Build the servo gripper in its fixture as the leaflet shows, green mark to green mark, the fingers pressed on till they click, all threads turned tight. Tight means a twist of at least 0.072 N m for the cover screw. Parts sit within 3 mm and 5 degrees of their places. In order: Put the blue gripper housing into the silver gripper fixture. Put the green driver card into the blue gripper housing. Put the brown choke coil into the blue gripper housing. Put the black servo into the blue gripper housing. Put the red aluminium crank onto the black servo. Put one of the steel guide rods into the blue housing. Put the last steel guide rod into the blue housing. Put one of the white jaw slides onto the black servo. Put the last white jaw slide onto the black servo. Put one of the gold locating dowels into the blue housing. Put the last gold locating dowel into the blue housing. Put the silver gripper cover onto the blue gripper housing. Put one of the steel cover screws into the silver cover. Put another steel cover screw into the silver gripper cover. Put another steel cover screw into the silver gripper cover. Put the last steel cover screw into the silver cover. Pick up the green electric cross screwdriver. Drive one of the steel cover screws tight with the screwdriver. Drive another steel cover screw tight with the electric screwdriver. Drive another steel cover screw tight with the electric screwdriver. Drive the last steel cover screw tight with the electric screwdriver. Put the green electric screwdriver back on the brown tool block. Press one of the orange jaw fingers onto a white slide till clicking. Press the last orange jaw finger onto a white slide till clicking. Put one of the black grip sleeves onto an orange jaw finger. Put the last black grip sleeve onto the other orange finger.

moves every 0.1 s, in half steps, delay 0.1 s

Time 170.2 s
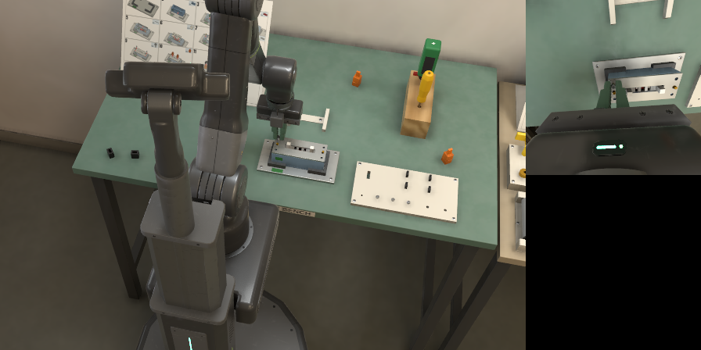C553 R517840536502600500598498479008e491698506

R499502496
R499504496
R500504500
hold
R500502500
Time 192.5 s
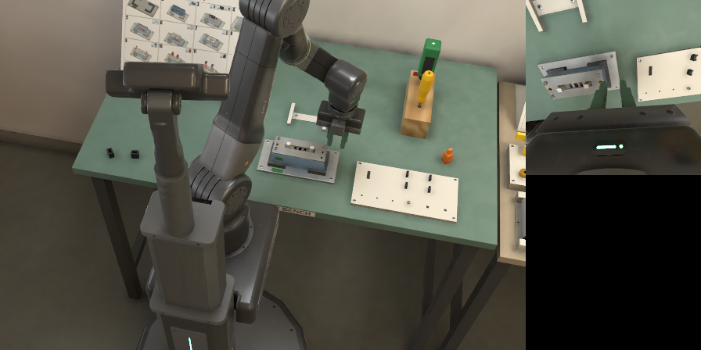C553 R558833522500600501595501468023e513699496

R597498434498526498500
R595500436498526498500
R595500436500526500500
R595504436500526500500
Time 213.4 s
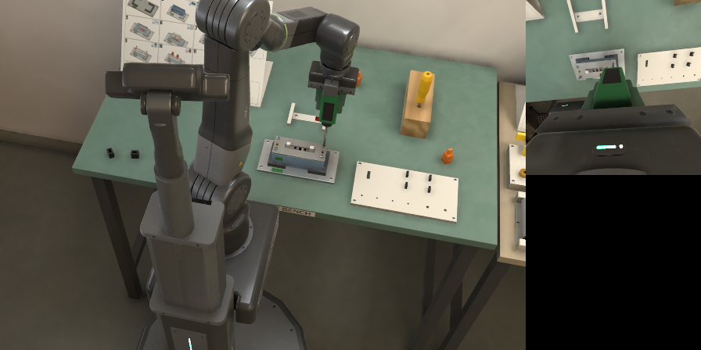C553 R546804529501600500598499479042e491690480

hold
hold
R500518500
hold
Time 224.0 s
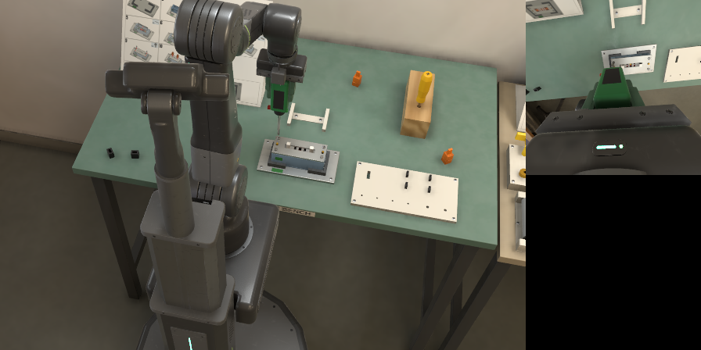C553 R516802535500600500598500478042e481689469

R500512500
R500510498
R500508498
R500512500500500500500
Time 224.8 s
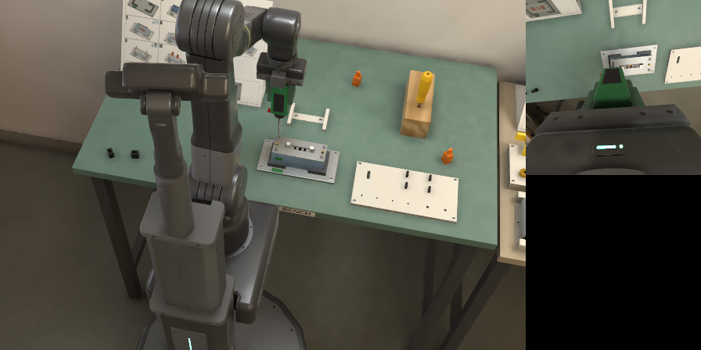C553 R516804535501600500598499478042e482689471

hold
hold
R500516498
hold
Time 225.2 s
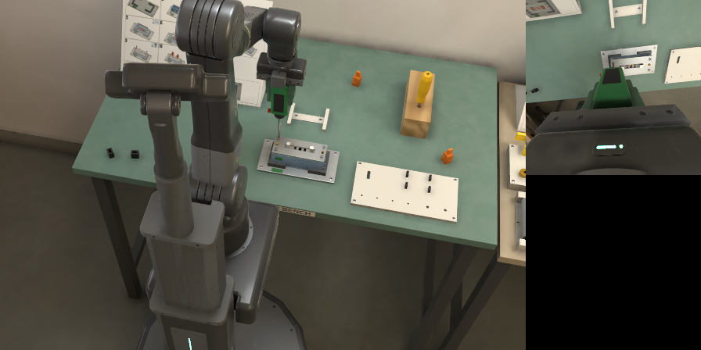C553 R516804535501600500598499478042e482689471

R500516500
R500516500
hold
R500518500
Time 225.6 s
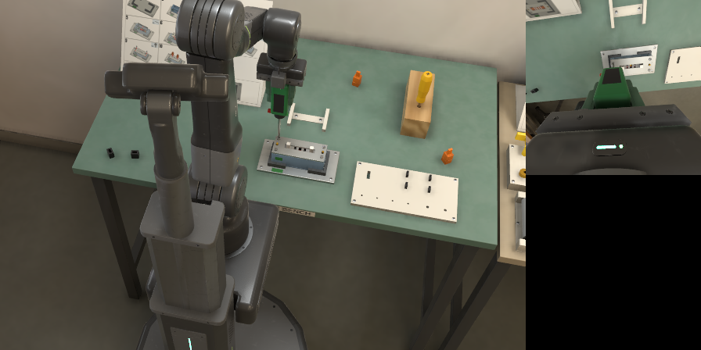C553 R516804535501600500598499478042e482689471

hold
hold
hold
R500518498
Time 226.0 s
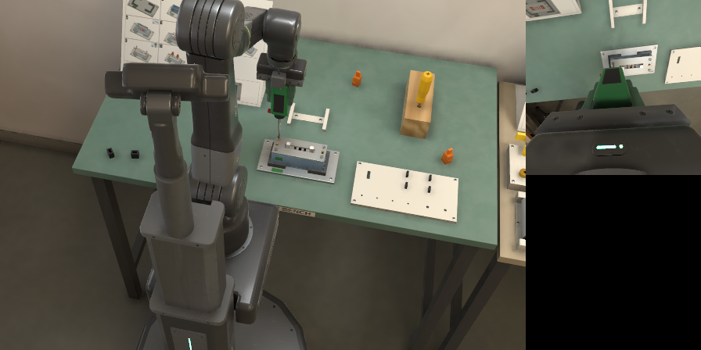C553 R516804535501600500598499478042e482689471

hold
hold
R500518500
hold
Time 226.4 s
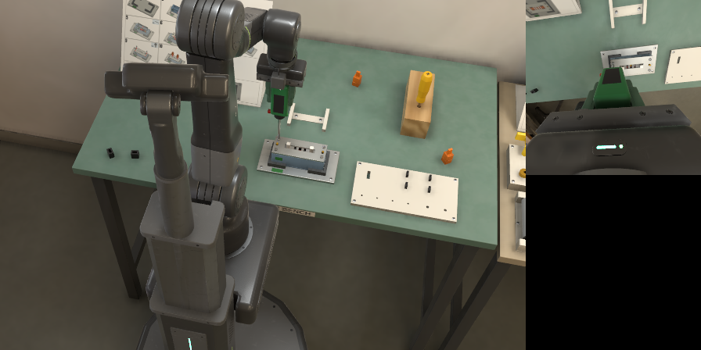C553 R516804535501600500598499478042e482689471

hold
hold
hold
hold
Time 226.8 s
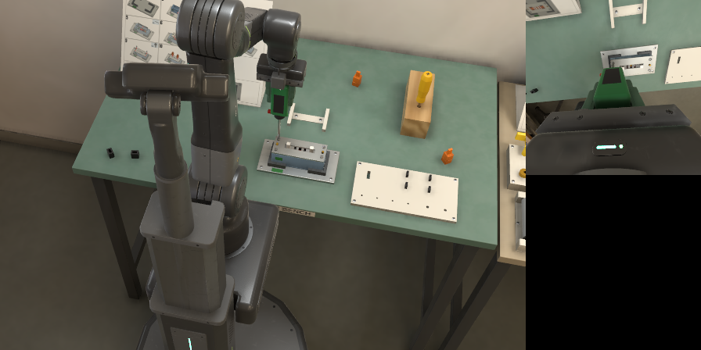C553 R516805535501600500598499478042e482689471

hold
hold
hold
hold
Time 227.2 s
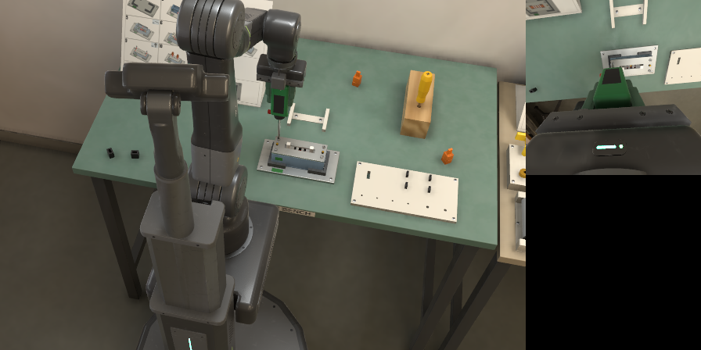C553 R516805535501600500598499479042e482689471

hold
hold
hold
hold
hold
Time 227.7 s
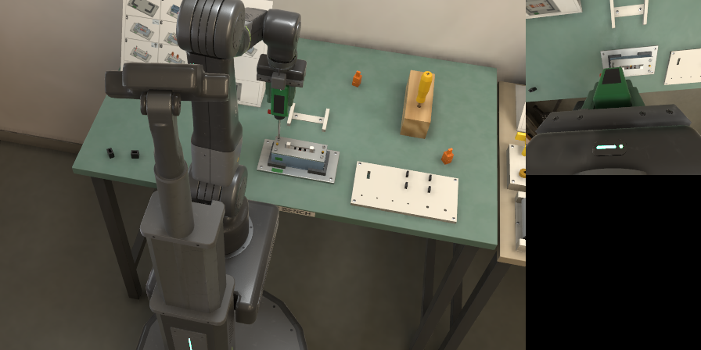C553 R516805535501600500598499480042e482689471

R500508500
R500502500
R500500500500498500500
R500498498500492500500
R500496498500492500500
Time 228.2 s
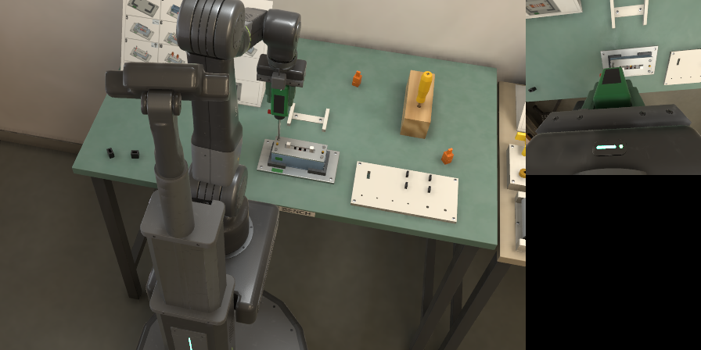C553 R516805535501600500598499482042e482689471

R500492500
R500484500
R502480498
R515476490
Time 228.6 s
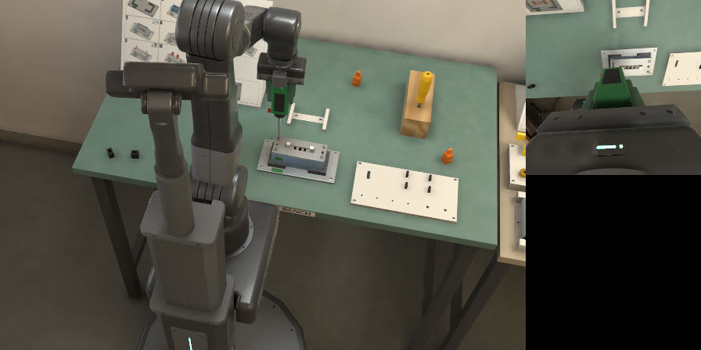C553 R517802535501600500599499484042e481689469

R533476481500502500500
R565482465500504500500
R592490451500506500500
R597494448500506500500
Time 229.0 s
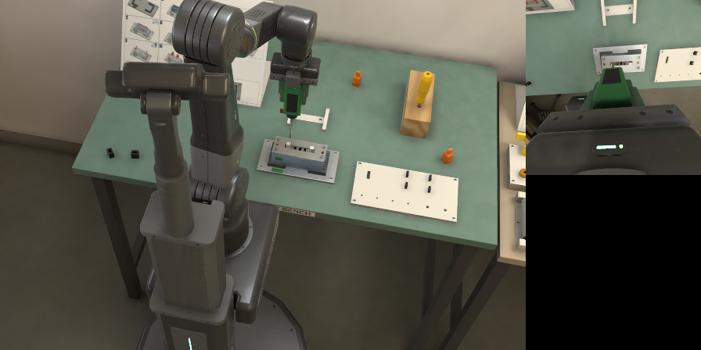C553 R529799528500600500598500481042e482689467

R586496454500506498500
R561498466
R539500478498502498500
R519498489
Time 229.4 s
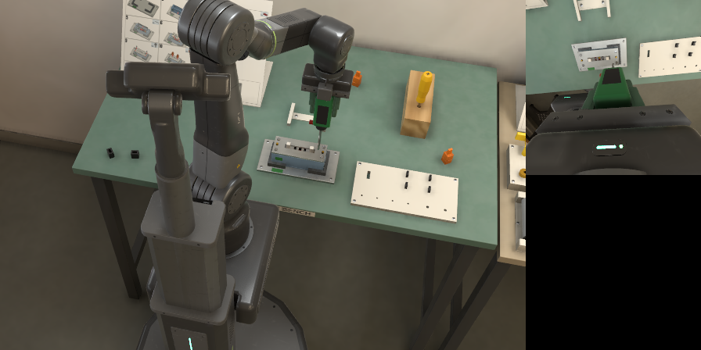C553 R543799520500600500598500478042e485689470

hold
hold
hold
hold
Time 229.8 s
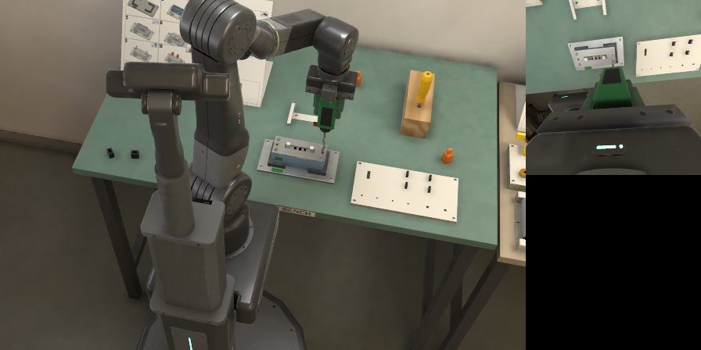C553 R544798520501600499598499478042e485689470

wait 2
R498508500502502500500
R498518500
R498520500
R498516500
R498512500
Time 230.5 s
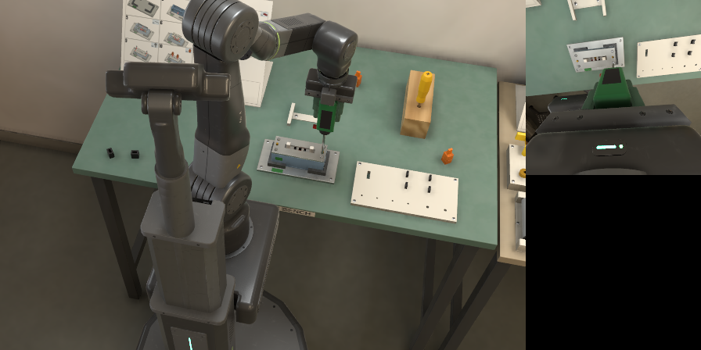C553 R544802520501600500597499477042e486689472

R500510500
R500508500
R498510500
R498512500
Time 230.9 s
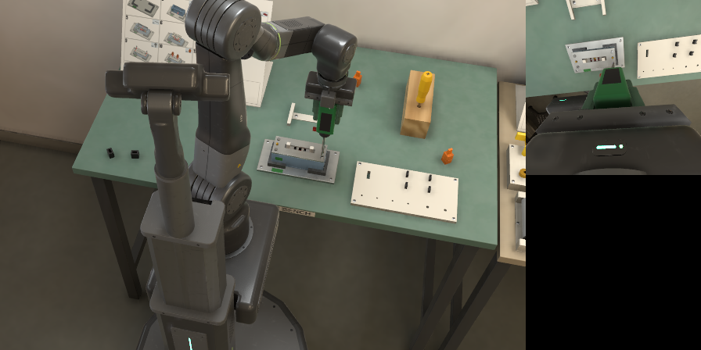C553 R544804520501600500597499477042e487689473

R498514500
hold
R498516500
hold
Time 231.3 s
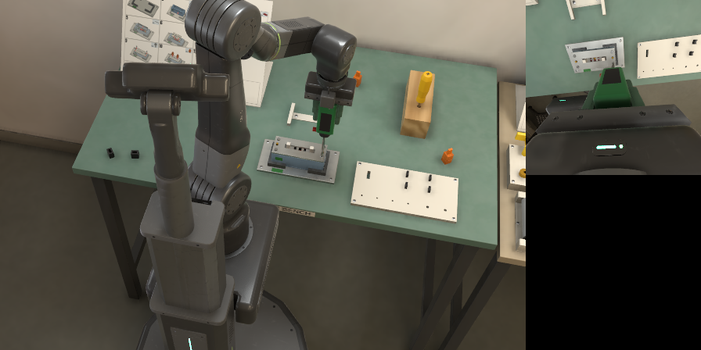C553 R544804520501600500597499477042e487689473

hold
hold
R500516500
hold
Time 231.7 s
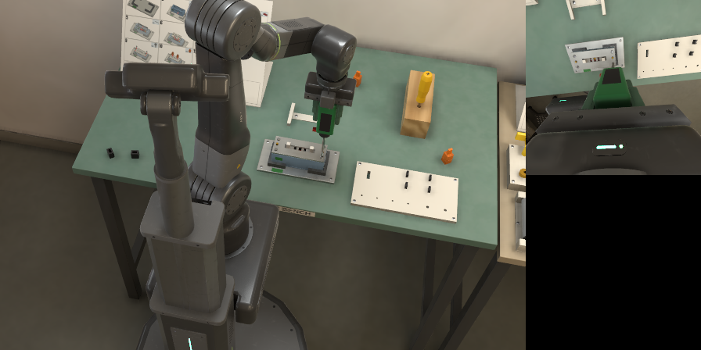C553 R544804520501600500597499478042e487689473

R498516500
R498516500
hold
R498516500
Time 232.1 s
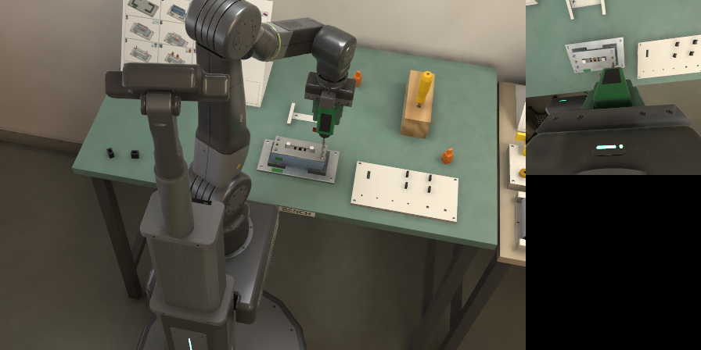C553 R544804520501600500597499478042e487689474

R498518500
hold
hold
hold
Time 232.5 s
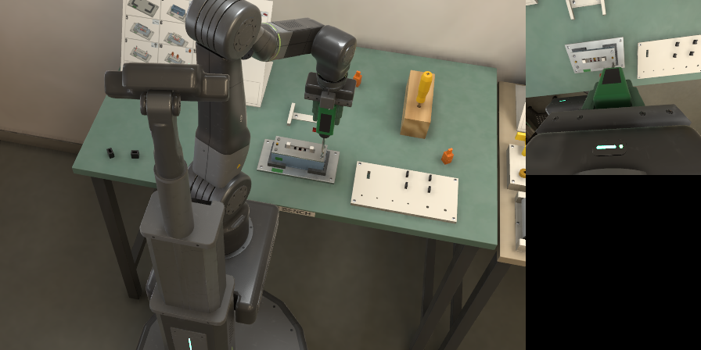C553 R544804520501600500597499477042e487689474

R500518500
hold
hold
hold
